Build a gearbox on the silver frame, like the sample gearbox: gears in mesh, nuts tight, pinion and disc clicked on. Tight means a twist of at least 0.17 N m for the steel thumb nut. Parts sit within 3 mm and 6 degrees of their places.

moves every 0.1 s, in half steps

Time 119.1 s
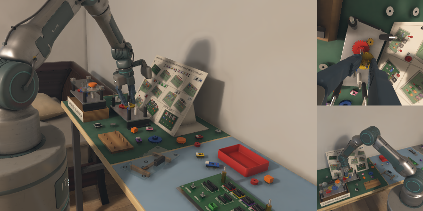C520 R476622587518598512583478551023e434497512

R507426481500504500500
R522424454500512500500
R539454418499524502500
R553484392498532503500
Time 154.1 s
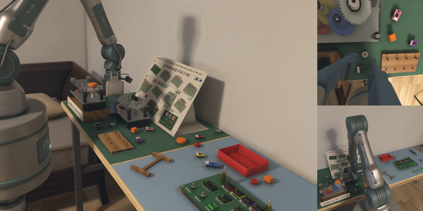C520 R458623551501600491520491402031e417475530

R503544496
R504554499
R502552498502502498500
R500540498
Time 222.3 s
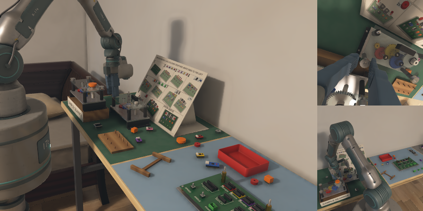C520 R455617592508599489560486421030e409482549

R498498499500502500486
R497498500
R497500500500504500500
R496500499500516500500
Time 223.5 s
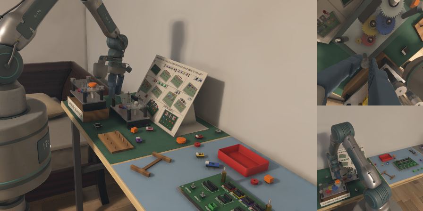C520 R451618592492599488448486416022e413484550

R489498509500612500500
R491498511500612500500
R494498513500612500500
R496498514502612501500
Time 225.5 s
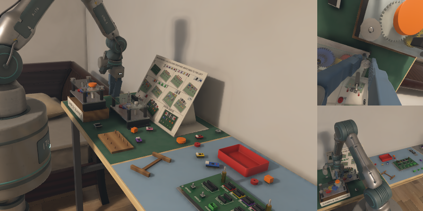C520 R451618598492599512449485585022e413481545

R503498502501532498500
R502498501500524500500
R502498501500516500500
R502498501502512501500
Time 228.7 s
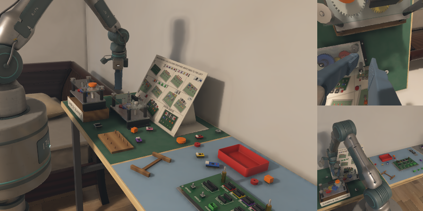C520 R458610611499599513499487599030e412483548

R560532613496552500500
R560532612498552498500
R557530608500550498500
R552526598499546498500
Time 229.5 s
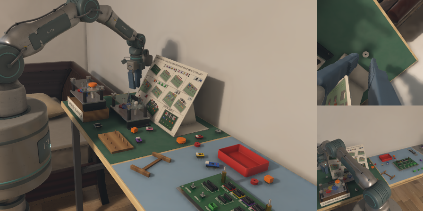C520 R477621646504600507551492586030e423516571

R499496498
hold
R499500498
R498514501501500497500
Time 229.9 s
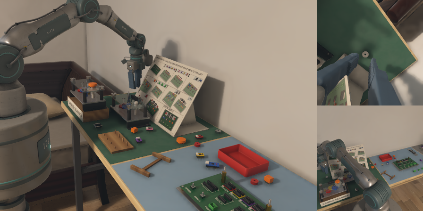C520 R478621646504600507551491585030e423516571

R497530502
R495544503
R497546502
R497540499
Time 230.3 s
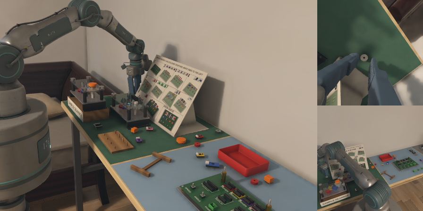C520 R477629647505600507551491585030e423522573

R496532498
R497530499
R499530498
R499524498
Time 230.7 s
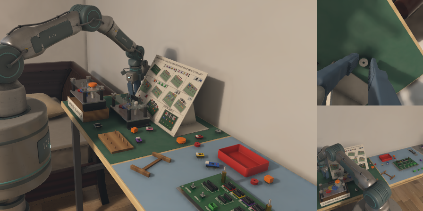C520 R477637647505600507551491585030e424526575

R498518497
R499508498
R499500498
hold
hold
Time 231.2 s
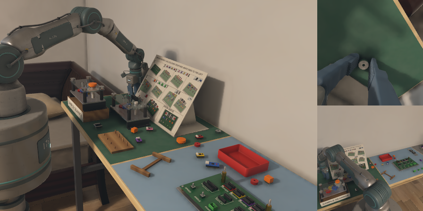C520 R477640647505600508551491585030e425528575

R495498496500500500485
R494498494
hold
hold
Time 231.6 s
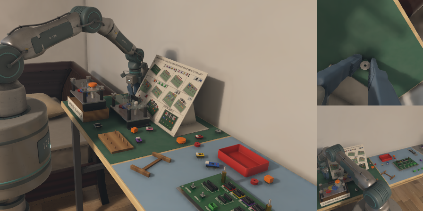C520 R477640646505600508551491585022e425527575

hold
R498496497
R498482497500500500492
R498460497
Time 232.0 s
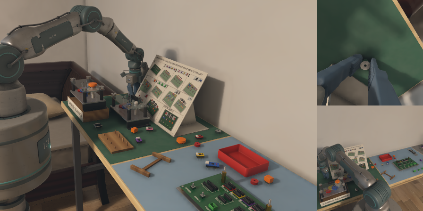C520 R477638646505600508551491585022e424526575

R498424497
R498400497500496500500
R498398497500472500500
R495416496500446500500
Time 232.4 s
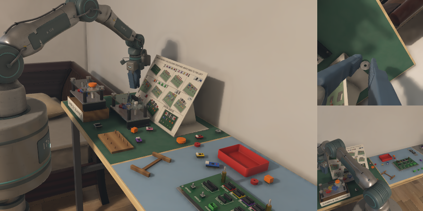C520 R476622646505600508544490589022e422516571

R496432495500428500500
R496438495500418500500
R497440493500414502500
R496442490500414502500
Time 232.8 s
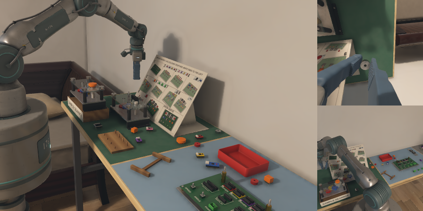C520 R476607645499600510480490598022e422510568

R496448487500414500500
R494452484500414500500
R495458478499414502500
R496464471499414502500
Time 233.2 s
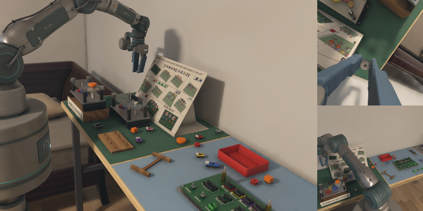C520 R475599642494600507432490573022e422507566

R493472463500414500500
R491476459500414500500
R493482454500412500500
R493488449498412501500
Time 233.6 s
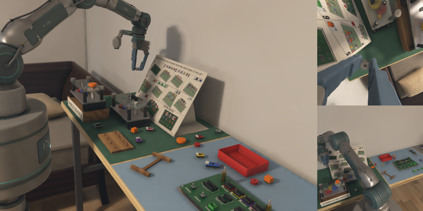C520 R474594633491600502401490509022e422503562

R492494444498414500500
R494496442500414500500
R495496441500414500500
R494498441498414499500
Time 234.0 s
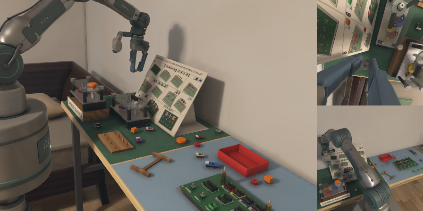C520 R474594623491600497411490456022e421496557

R494502445498414499500
R495506449498414499500
R496510453499414499500
R495516459500414500500
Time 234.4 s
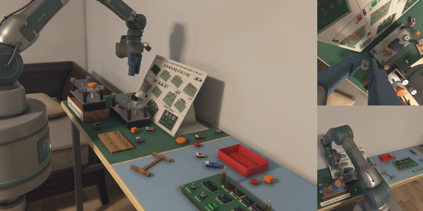C520 R473596613495600491455490411022e418491553

R495520464500414500500
R496526468499414498500
R498532474500414498500
R498536478500414498500
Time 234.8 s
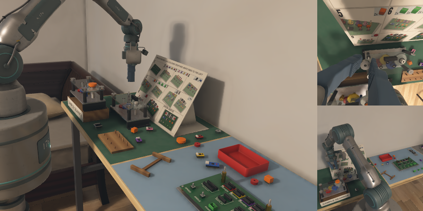C520 R472603606502600490524490403022e417488551

R499540484500418500500
R498538489500426500500
R499528493501446498500
R499516494501466498500
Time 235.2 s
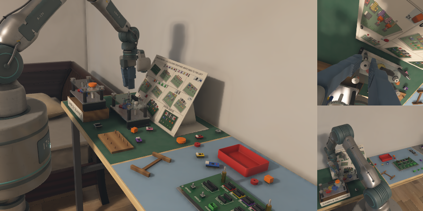C520 R472611604507599492566490425022e417489552

R498504496501484498500
hold
R499498499
hold
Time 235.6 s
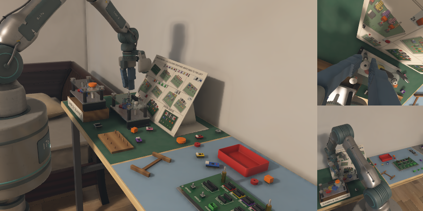C520 R472611604507599493569490428022e417489552

hold
R499498499
R500502497501500501500
R500504497503500503500
R499504496
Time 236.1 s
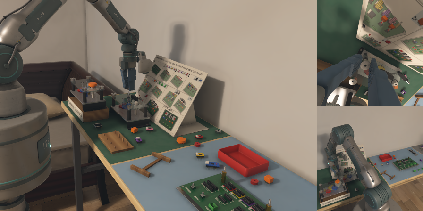C520 R473612604507600493569490428022e418489552

R497506497
R497508497
R499508499
R499508499
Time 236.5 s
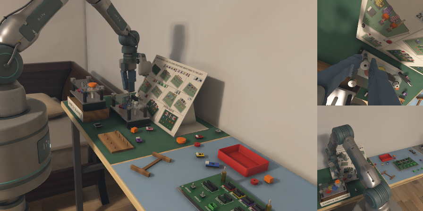C520 R473614604506600494569491428022e418490552

R499508499
R499508499
R499508499
R499506499
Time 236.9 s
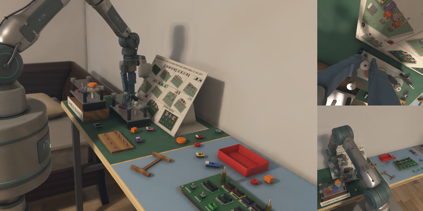C520 R473617604506600494569491428022e419491553

R499502499
hold
hold
R497498497501516501504
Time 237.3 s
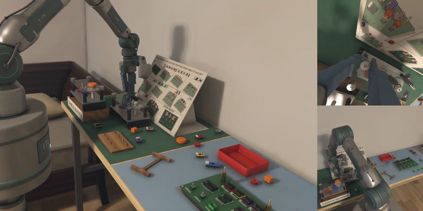C520 R473617603506600494568491427022e419492553

R496498496500534500500
R494498495500558500500
R492498494500576500500
R490498494500594500500
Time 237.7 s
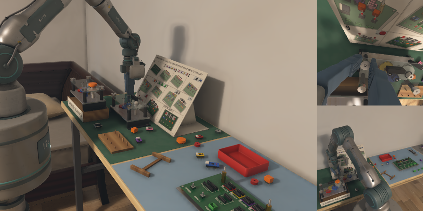C520 R472617602502600492529492405022e420492553

R487498495500606500500
R486498497500612500500
R486498500500612500500
R486498503500612500500
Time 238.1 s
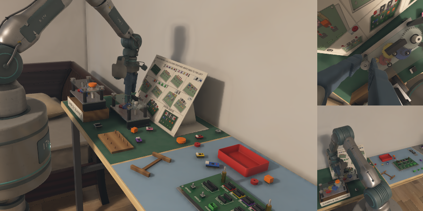C520 R469617602497600493460492409022e421492553

R487498506500612500500
R489498508500612500500
R490500510500612500500
R493500512500610500500
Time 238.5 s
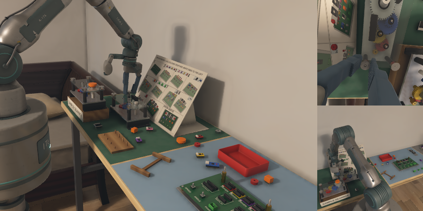C520 R467617603493600497406492467022e421492552

R495500513502610501500
R498500514502612500500
R501500514502612500500
R504500513502612499500
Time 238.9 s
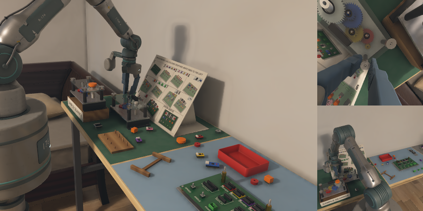C520 R467618606493600504417492555022e421491551

R505500511502612499500
R508500509502610499500
R509500508501610498500
R511500506501612498500
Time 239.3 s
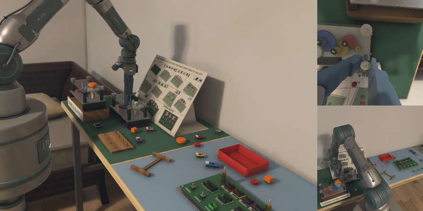C520 R468618608498600507482493598022e420490551

R512500503502608501500
R510500501502592500500
R508500499502570498500
R504500499501538498500
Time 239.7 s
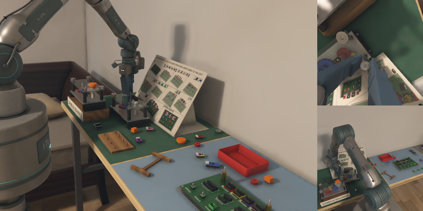C520 R470618608503600507541492591022e419490551

R502498499502514499500
hold
hold
R504498500503494496515
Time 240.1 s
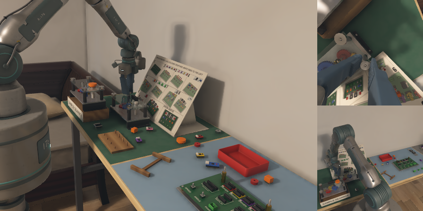C520 R470618608503600507544492590022e419490551

R507496501506484495508
R504494503509462496500
R500494504510436498500
R488496502506410500500
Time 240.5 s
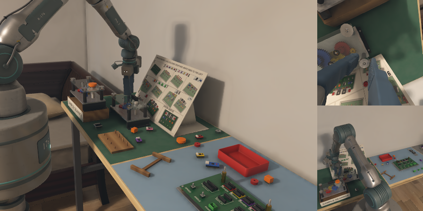C520 R470617609501599513510487599030e420489550

R484496499504394499500
R482496494502386500500
R484496491502386500500
R486498487499386502500
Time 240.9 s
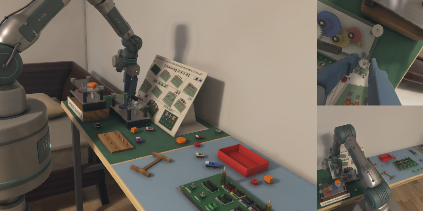C520 R467617608491599511435486574030e421490550

R488498486499386502500
R491498484500384500500
R494496482500384500500
R498498482500386500500
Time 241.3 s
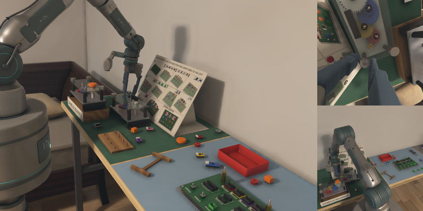C520 R466617606486599502402486510030e423493552

R500498484500386500500
R502498484500386500500
R505496485500386500500
R510496487500386500500
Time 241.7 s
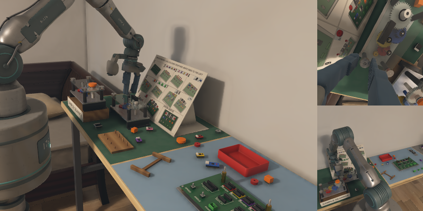C520 R467617602490599490434486426030e422494554

R512496490499386499500
R513498491499386498500
R513498494500390500500
R512496498500406500500
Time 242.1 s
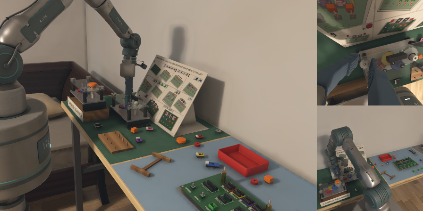C520 R470617601499599486500486401030e420494555

R508496500500428498500
R502496500500460498500
hold
hold
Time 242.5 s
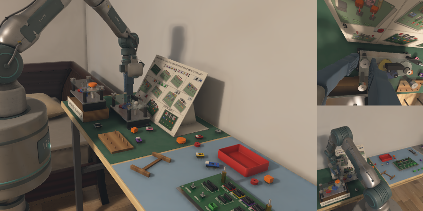C520 R471617602505599486533485407030e419493555

hold
R498498499500502500486
R497500501500504500500
R496500501500516500500
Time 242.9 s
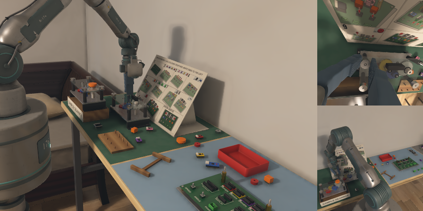C520 R471617602504599486530485406023e419493555

R494498498500534500500
R492498498500556500500
R490498498500576500493
R488498499500594500504
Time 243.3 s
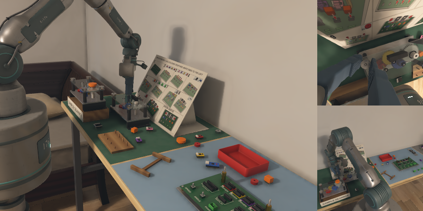C520 R469617602498599485486485402022e420494555

R486498503500604498500
R487498505500610500500
R488498508500610500500
R490498510500610500500
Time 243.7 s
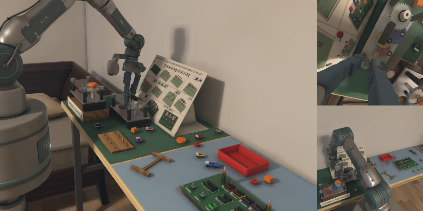C520 R467617603488599491420485442022e422495554

R492498512500610500500
R495498513501610498500
R497498514501610498500
R500498514502610500500
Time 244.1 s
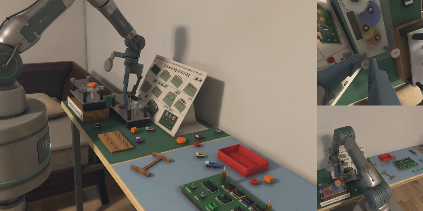C520 R467617605486599502403486519022e423493552

R503498514502610500500
R506498513502610499500
R508498511502610499500
R510498509502610499500
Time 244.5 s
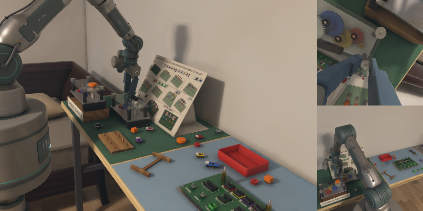C520 R468617608492599512447486584022e422491550

R513498506501610498500
R514500503501610498500
R514500502501606498500
R512498499500590498500
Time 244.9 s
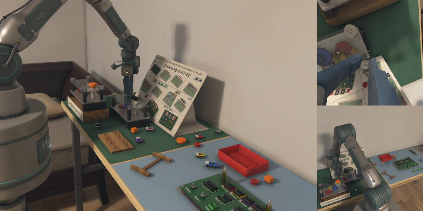C520 R470617608503599514522486597022e420489549

R510498499500568498500
R506498498502538499500
R504498498502514499500
hold
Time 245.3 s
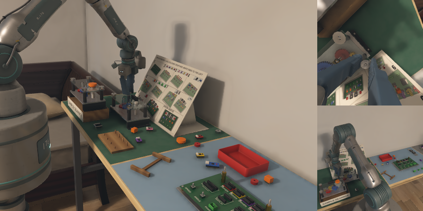C520 R471617608506599513545486588022e419488550

hold
R503498501501492497514
R502498504501482497508
R498498505501460497500
R496498506502436499500
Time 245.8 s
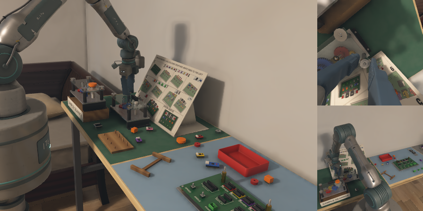C520 R471618609505599513532486594036e419489550

R487496500500410500500
R483496497502392500500
R482496494502386500500
R483496491500386500500
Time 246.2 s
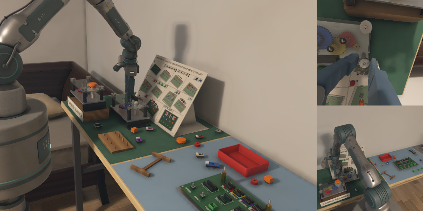C520 R468617609495599513462486591030e421490550

R486498487500386500500
R488498486502384501500
R491498484501384501500
R495496484500386500500
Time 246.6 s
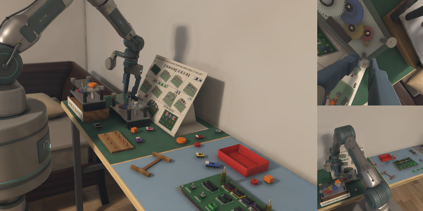C520 R466617606486599505406485531030e423492551

R496496482498386501500
R500498482498386500500
R504498482500386500500
R507496485500386500500
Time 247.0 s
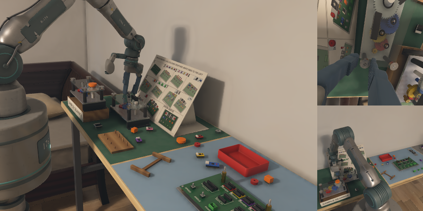C520 R467618603487599493414485451030e423494553

R508496486500386500500
R509498490501386499500
R514498492502386499500
R513496494499390498500
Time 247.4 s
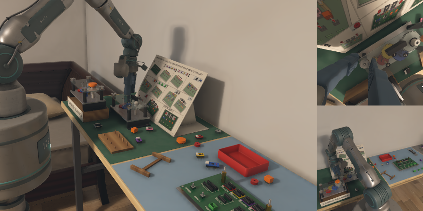C520 R469618601495599487469486406030e421494555

R512496499500406498500
R506496502500428498500
R504498501500462500500
R501498498500488500500
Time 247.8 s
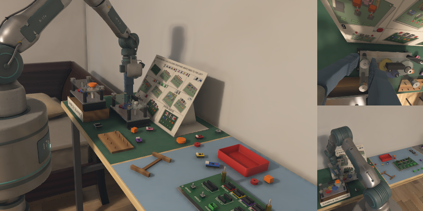C520 R471617602504599486531486406030e419493555

hold
R497496497
R497496497500500500486
R496496499
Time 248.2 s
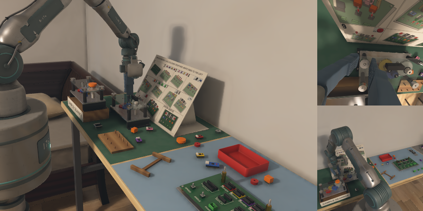C520 R471617601504599486532486406028e419493555

R496496501500504500500
R494496498500518500500
R493496496500534500500
R490496497500556500493
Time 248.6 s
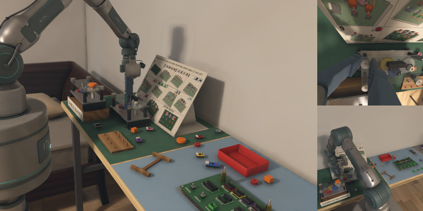C520 R470617602502599486520485403022e419493555

R488496498500576500504
R486496499500594500500
R486496501500604500500
R486496503500608500500
